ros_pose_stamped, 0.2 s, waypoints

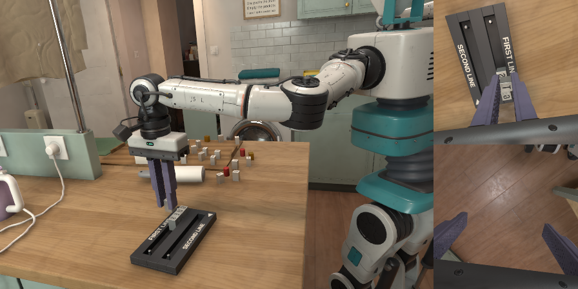R 374 -343 174, 0 0 -100, 0 100 0, 128. L 93 751 83, 0 -1 -100, 80 59 0, 19. Base. Camera -518 904 433, 85 -41 -34, -46 -89 -8
right_pose: {position: {x: 0.3736, y: -0.3429, z: 0.1740}, orientation: {x: 0.000, y: -1.000, z: 0.000, w: 0.000}}
right_gripper: {position: 0.1280}
left_pose: {position: {x: 0.0931, y: 0.7508, z: 0.0825}, orientation: {x: 0.451, y: 0.893, z: -0.001, w: 0.003}}
left_gripper: {position: 0.0188}
base: {forward: 0.0000, left: 0.0000, turn_left: 0.000}

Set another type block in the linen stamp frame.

right_pose: {position: {x: 0.3737, y: -0.3429, z: 0.1740}, orientation: {x: 0.000, y: -1.000, z: 0.000, w: 0.000}}
left_pose: {position: {x: 0.0735, y: 0.7629, z: 0.0735}, orientation: {x: 0.427, y: 0.904, z: 0.000, w: -0.001}}
left_gripper: {position: 0.0000}
